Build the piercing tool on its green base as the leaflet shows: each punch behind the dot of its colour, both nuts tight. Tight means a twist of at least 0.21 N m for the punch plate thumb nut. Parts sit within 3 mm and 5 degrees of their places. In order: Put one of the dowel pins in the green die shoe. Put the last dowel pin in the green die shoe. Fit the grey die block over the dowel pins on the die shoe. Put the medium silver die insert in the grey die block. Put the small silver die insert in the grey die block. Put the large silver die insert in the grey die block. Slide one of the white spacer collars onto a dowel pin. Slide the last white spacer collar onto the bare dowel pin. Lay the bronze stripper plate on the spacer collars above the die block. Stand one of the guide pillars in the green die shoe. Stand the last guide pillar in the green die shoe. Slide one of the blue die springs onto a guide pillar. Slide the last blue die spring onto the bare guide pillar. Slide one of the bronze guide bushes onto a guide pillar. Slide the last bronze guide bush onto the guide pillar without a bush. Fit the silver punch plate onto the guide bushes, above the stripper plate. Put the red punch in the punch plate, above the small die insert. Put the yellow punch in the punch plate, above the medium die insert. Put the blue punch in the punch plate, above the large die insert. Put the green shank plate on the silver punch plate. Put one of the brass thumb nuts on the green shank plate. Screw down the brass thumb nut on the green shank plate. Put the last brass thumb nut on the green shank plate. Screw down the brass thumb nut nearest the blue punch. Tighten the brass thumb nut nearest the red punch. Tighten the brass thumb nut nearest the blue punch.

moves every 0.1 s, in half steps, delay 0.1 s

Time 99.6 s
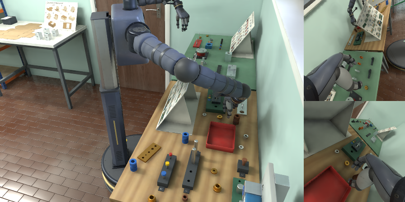C535 R591697502500600500507500600034t515522624i524571625m506571625r490540566l478539559e528609456 L547646691500600500455500589057t515489624i524418625m506417626r490460566l479460559e462604719

R529500459500536500500
R531500458500536500500
R532500458500536500500
R535500459499536498500
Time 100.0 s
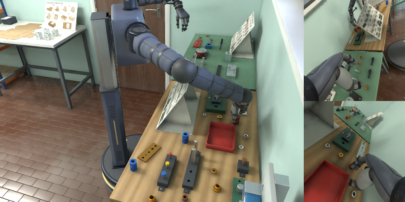C535 R597697492499600500534500594034t515522624i524571625m506571625r490540566l478539559e526610455 L547646691500600500455500589057t515489624i524418625m506417626r490460566l479460559e462604719

R537502460499536498500
R537506460500534500500
R536522463498532501500
R532538468498528501500e515530512
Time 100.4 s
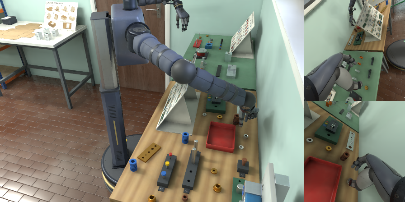C535 R605698483500600501559500581034t515522624i524571625m506571625r490540566l478539559e526610455 L547646691500600500455500589057t515489624i524418625m506417626r490460566l479460559e462604719

R521542480499518498500e509536510
R508538491499508498500e504530507
R501522497e501520504
Re498510501
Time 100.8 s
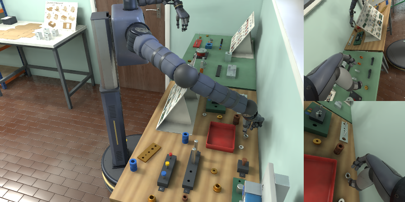C535 R610706479500600500570500572034t515522624i524571625m506571625r490540566l478539559e528617457 L548646691500600500455500589057t515489624i524418625m506417626r490460566l479460559e462604719

hold
hold
hold
R498518501
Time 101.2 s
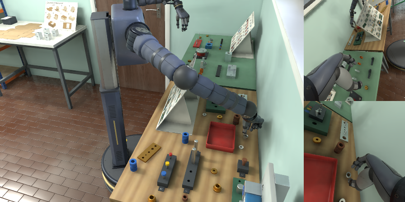C535 R610707479500600500570500572034t515522624i524571625m506571625r490540566l478539559e528618457 L547646691500600500455500589057t515489624i524418625m506417626r490460566l479460559e462604719

R499532503
R499534503
R500528500
R500516500
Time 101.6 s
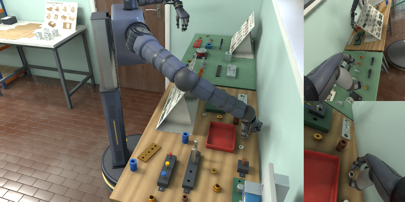C535 R609713479500600500570500572034t515522624i524571625m506571625r490540566l478539559e529621459 L548646691500600500455500589057t515489624i524418625m506417626r490460566l479460559e462604719

Re496510499
hold
Rt500503500i500496500m500497500
R500500500t500504500i500495500m500496500
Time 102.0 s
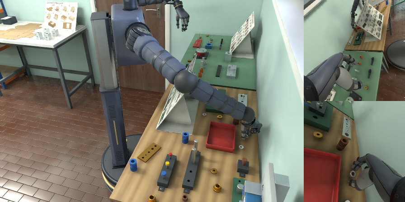C535 R609715479500600500570500572034t515522624i524571625m506571625r490540566l478539559e529624459 L547646691500600500455500589057t515489624i524418625m506417626r490460566l479460559e462605719

Ri500495500
Rt500503500i500495500m500496500
Rt500503500i500495500m500496500
Ri500495500m500496500
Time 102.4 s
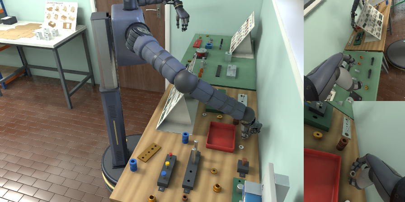C535 R609715479500600500570500572024t515527624i524565625m506566625r490540566l478539559e529624459 L547646691500600500455500589057t515489624i524418625m506417626r490460566l479460559e462605719

Rt500503500i500495500m500496500
Rt500503500i500495500m500496500
Ri500495500m500496501
Rt500498500i500500499m500496500
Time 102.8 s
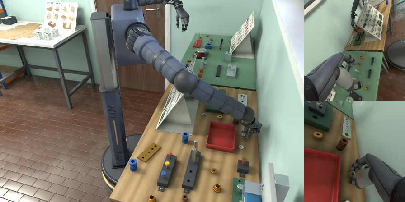C535 R609715479500600500570500572017t515529624i524560626m506562625r490540566l478539559e529624459 L547646691500600500455500589057t515489624i524418625m506417626r490460566l479460559e462604719

Rt500503499i499498499m500500499
Rt501508498i499497498m500499498r500500497l501501498
Rt500507499i499497500m500501500
Rt500504500r500500497l501500497
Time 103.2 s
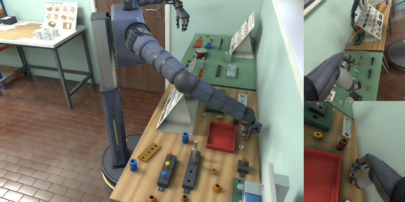C535 R609715479500600500570500572016t515529624i524559625m506561625r490540565l479539558e529624459 L547646691500600500455500589057t515489624i524418625m506417626r490460566l479460559e462605719

Rm500499499r500500497l500500498
Rt501504499m500498499l500500498
Ri500497499r500501498l500501498
R500498500t501505499r500501498
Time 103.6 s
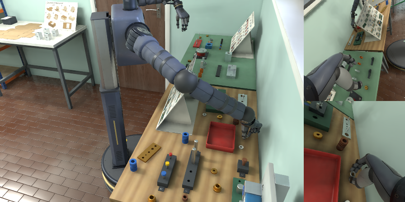C535 R609715479500600500570500572016t515529624i523559626m506561625r490540561l479540556e529624459 L547646691500600500455500589057t515489624i524418625m506417626r490460566l479460559e462604719

R500484500
R499468498i499497499r500501499l500500499
R500462500t501506498i499495498m500497499r500501499
R500466500
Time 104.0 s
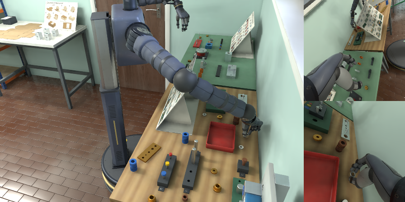C535 R609710479500600500570500572016t515529624i524559626m506561625r490541560l478540554e528622458 L548646691500600500455500589057t515489624i524418625m506417626r490460566l479460559e462605719

R500480500
Rt501507499i499496499r500500499l500501499
R500500500
hold
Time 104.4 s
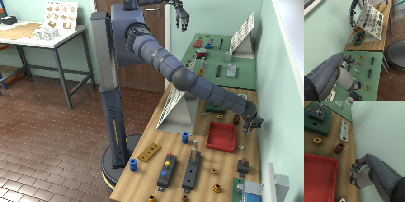C535 R609707479500600500570500572015t515529624i524558625m506560625r490542559l478541553e526619457 L547646691500600500455500589057t515489624i524418625m506417626r490460566l479460559e462605719

R499496503
R498478507500496500500i499495498r500501499
R496460514500490500500
R490462533500480500500t502508498
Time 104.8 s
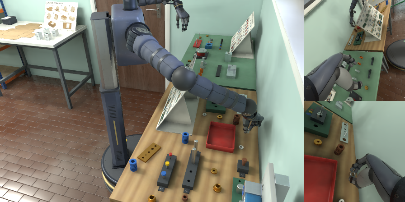C535 R609704480500600500568500573015t515529624i524558625m506561625r490542558l478541553e526618456 L548646691500600500455500589057t515489624i524418625m506417626r490460566l479460559e462605719

R485474551500470500500e507486502
R484486560500466500500
R485492562500464500500
R483494563501462502500
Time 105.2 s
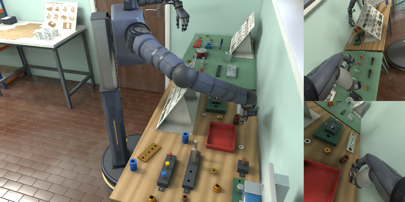C535 R606698491500600500550500587015t515530624i524559625m506561625r490543558l478541553e527615456 L547646691500600500455500589057t515489624i524418625m506417626r490460566l479460559e462605719

R482494561501462502500
R482494561502464499500
R481494563502464499500e520498517
R483494563500464500500e530498522
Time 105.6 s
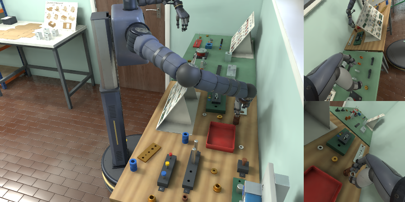C535 R602697504500600500524500597015t515530624i524559625m506561625r490543558l478541553e531617459 L547646691500600500455500589057t515489624i524418625m506417626r490460566l479460559e462605719

R483494563500462500500e529498524
R483494563501462502500e527504525
R483494563501464502500e530504528
R482496561500464500500
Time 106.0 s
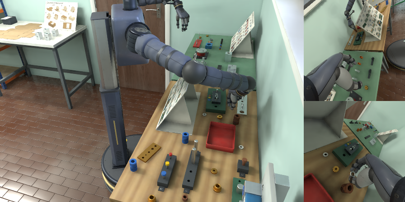C535 R598696518500600500495500600015t515530624i524559625m506561625r490543558l478541553e537616464 L547646691500600500455500589057t515489624i524418625m506417626r490460566l479460559e462604719

R482492561500464500500
R483494563500464500500
R483494563500464500500
R483494563500464500500
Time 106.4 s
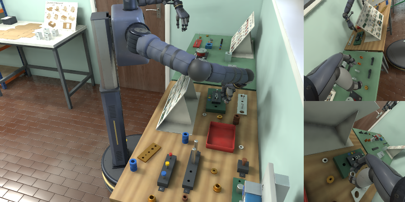C535 R594695532500600500468500595015t515530624i524559625m506561625r490543558l478541553e543618471 L547646691500600500455500589057t515489624i524418625m506417626r490460566l479460559e462605719

R482494561500462500500e537498547
R482494561500462500500e535496549
R482498561500464500500e534502552
R483516558500466500500
